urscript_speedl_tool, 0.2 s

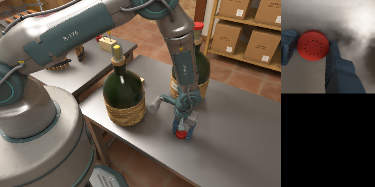R 117 729 506, -10 99 6, -88 -12 47, 47. Camera 745, -4 69 72, 100 6 0

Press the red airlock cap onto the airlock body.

speedl(in_tool([0.000, 0.000, 0.000, 0.00, 0.00, 0.00]), a=5)
rq_move(143)
